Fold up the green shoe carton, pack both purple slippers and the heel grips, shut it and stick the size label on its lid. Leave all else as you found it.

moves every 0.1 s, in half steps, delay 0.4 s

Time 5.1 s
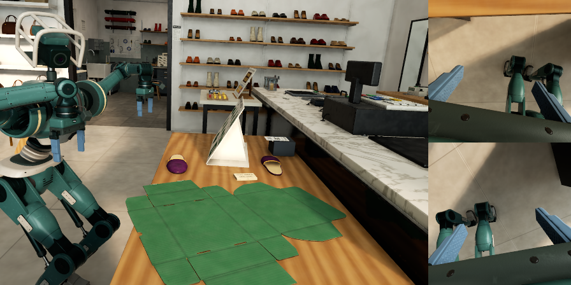C516 R390588504500600500478500403110e328546463 L420581656499600500476500403110e378532717

hold
R500496500 L500496500
R500482500e500482500 L500482500e500482500
R500466500e500464500 L500466500e500464500
R500454500e500456500 L500454500e500456500
R500448500e501456501 L500448500e499454499
R500454500e500458500 L500454500e499458499
R500460500e500460500 L500460500e500460500
R500462500e500462500 L500462500e500460500
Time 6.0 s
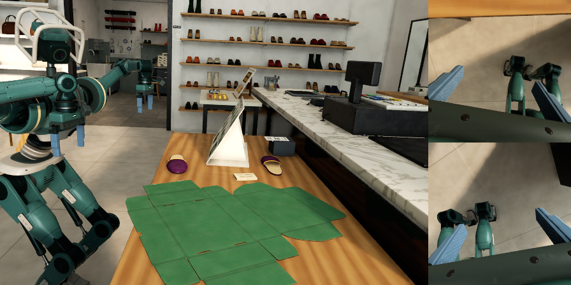C516 R390580504500600500478500403110e328540463 L419574656499600500476500403110e377526717

R500462500e500460500 L500462500e500460500
R500466500e500462500 L500464500e501462501
R500476500e499466499 L500476500e503468503
R500488500
hold
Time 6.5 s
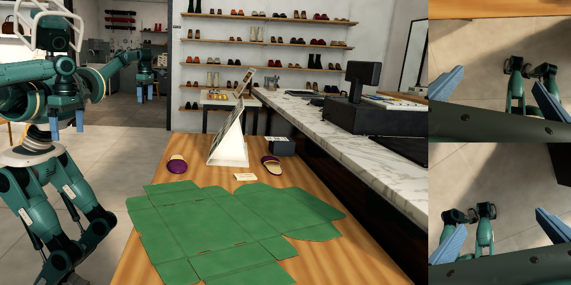C516 R390568504500600500478500403110e328528463 L420562656499600500476500403110e377514717

L500500500
hold
hold
hold
L501500499499500499500
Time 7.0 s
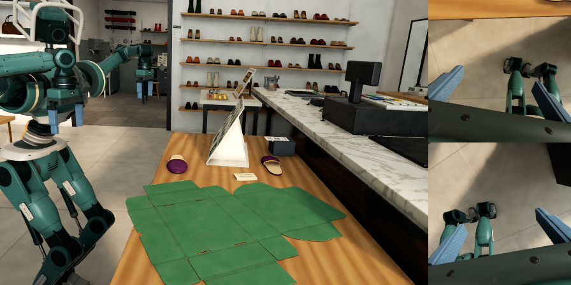C516 R390565504500600500478500403110e328524463 L420559656499600500477500403110e378510717

R500500500 L507500498497502497500
L514502496495504493500
L521504492492506488500e495506503
L529502488488508484500e492510506
L536500487488510481500e492512509
L543500485486514477500e492514509
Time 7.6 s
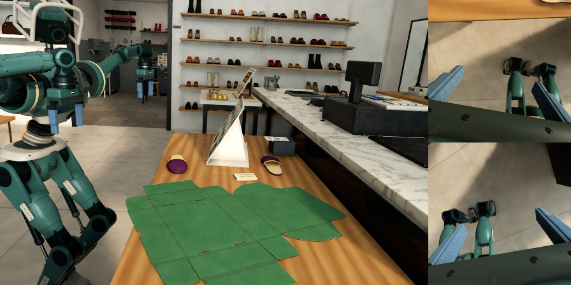C516 R390565504500600500478500403110e328524463 L421559655502600498475499403110e378511718

L550498483484516473500e492522512
L554494481483518468500e491526513
L560488478482520463500e491528513
L562480475482522457500e494534513
L565474472485526451500e494536513
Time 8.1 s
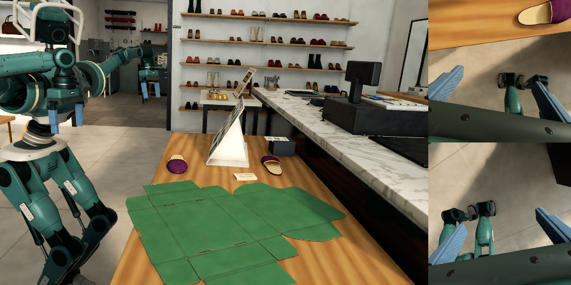C516 R390565504500600500478500403110e328524463 L432559651521596484463492407110e376515720

L564466471486528447500e496538510
L561456468487530443500e500544508
L557444463489530437500e503544508
L549436460491532433500e506546505
L539428457493532427500e507544504
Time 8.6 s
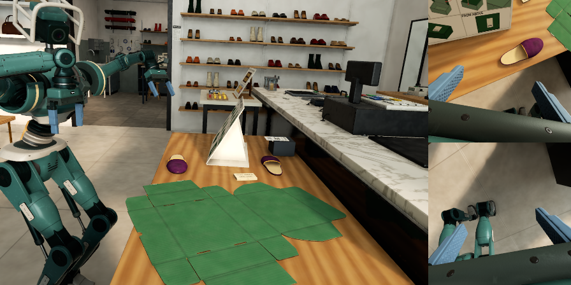C516 R390565504500600500478500403110e328524463 L449553644551576460440498420110e374523723

L526420453494532422500e511546502
L508416449497532419500e514548499
L493410448497530414500e521550497
Re499496501 L473408446498530409500e524546492
L452408446497528404500
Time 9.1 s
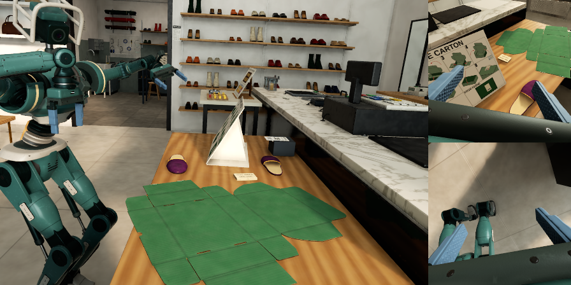C516 R390565504500600500478500403110e328524463 L461535632571529435430538440110e376535724

L429408444498526397500
L409418446498524391500e541536481
L389430447498524383500e547530478
L378452447499520381500e554524470
L375478447500518382500e556514467
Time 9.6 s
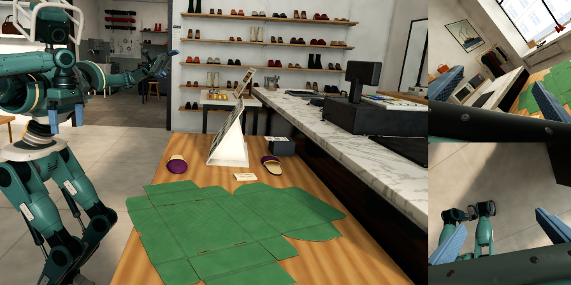C516 R390565504500600500478500403110e328524463 L451510618548470418473584453110e383548722

L383504451499516387500e557504463
L388526451501516388500e559494458
L400546453504518394500e555482463
L413566457506520398500e553472459
L424584462506524398500e550466459
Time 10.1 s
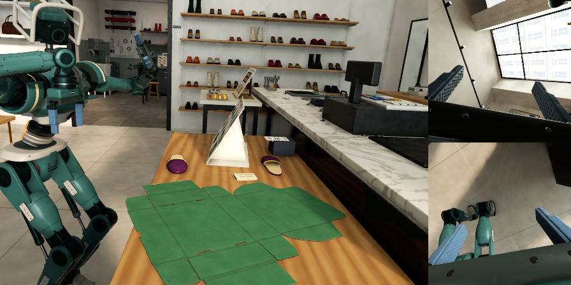C516 R390565504500600500478500403110e328524463 L418499603480450415557564449110e398553713

L442596469509526400500e546458458
L461602478512528406500e539456462
Re500500500 L479606487515530409500e535450461
L500602497518530414500e528446463
L519596506521532420500e524446465
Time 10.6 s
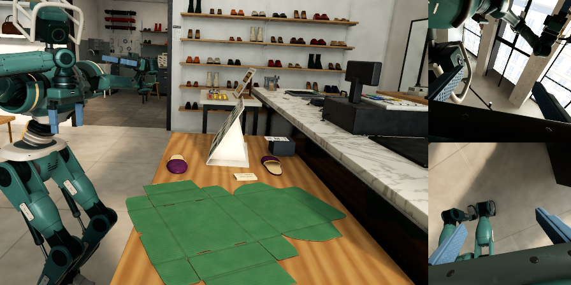C516 R390565504500600500478500403110e328524463 L395519593434498425575493435110e412546702

L533586514523530426500e517444466
L545574519524528431500e511444470
L554560524526528435500e508446470
L558546528527526443500e504448471
L560534529527522449500e500452476
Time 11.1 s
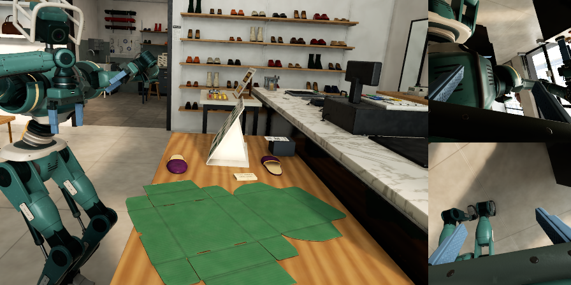C516 R390565504500600500478500403110e328524463 L396546592440563451530460413110e420531692

L560522529526518456500e499458477
L555512528525514460500e496462483
L548504527522512466500e495466485
L541500523520512472500e496472486
L534498517516508479500e498480487
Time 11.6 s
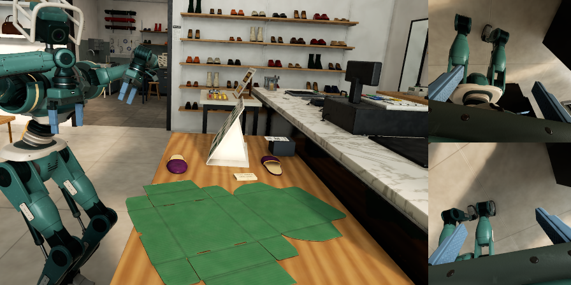C516 R390565504500600500478500403110e328524463 L412558600475595481490478403110e420518684

L526496513512504484500e497484492
L516496509507504490500e496488496
L506498505504502496500
hold
hold
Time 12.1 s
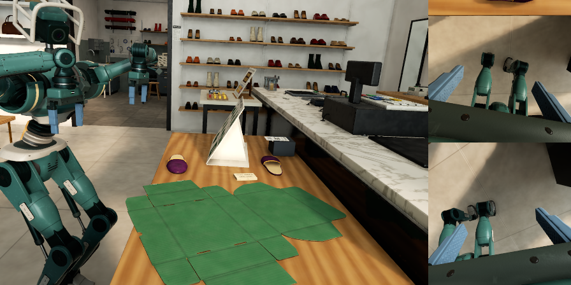C516 R390565504500600500478500403110e328524463 L423559605498600499478498402110e419511681

R539526513503496500460 L510548474494484500460
R579554528506492500460 L518596447490468499460
R595564531508490500460 L525612436489462498460
R595564531508488500460 L523610438486462498460e529540459
R592562532507488498460 L521610438486462498460e527544455
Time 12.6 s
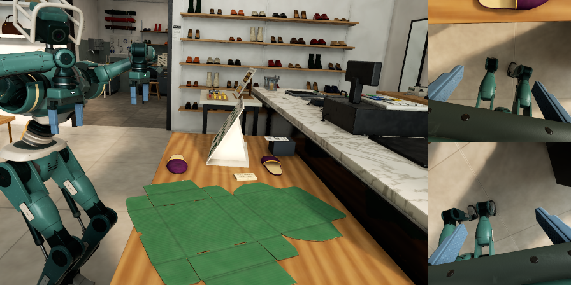C516 R393567505500600501479501402104e331522463 L424562604500600499482499402106e420512679

R592562532508490497460 L522610439487462499460e526548450
R594562530508490497460 L523610438487462499460
R594562530507490498460 L521600444487464496460
R592562532507490498460 L512562465491478498460
R595562531507490495460 L504522487496492499460
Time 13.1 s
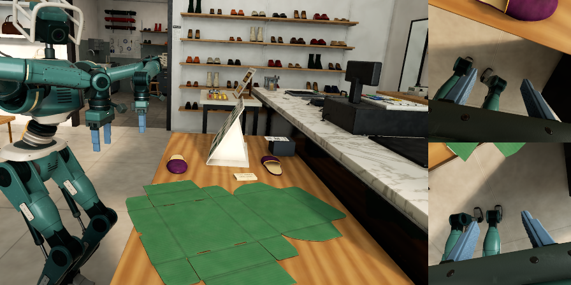C516 R420585514499600509489508401059e356518470 L431593587503599488518488402061e429524667

R595562531507490495500 L500502497499498499465
R588558530507490498500e576544560 L500498500500500500500
R553536518e545524540
R519512506 L500500500
hold
